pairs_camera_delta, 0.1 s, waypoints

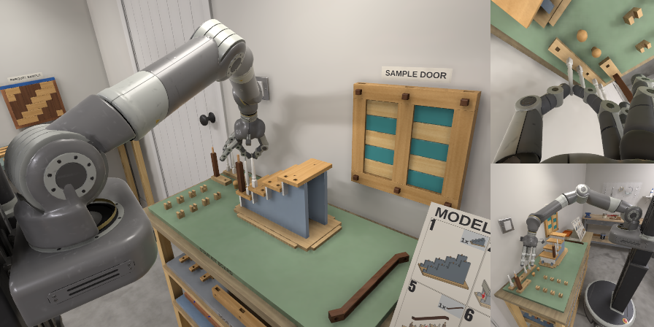R 24 -37 1289, 6 71 70, -99 -3 12, 2, tips 0 -15 175, 30 110 169, 0 10 177, -30 107 170. Base. Camera 647, -11 -91 -41

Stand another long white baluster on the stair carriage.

position x=-4 y=-32 z=-22 rotation rx=-0.4 ry=+4.3 rz=+2.5 grip=-2 thumb thumb_x=+0 thumb_y=+10 thumb_z=-4 index index_x=+0 index_y=-11 index_z=+6 middle middle_x=+0 middle_y=-17 middle_z=-8 ring ring_x=+0 ring_y=-7 ring_z=+4 | base forward=+1 left=+0 turn_left=+0.0
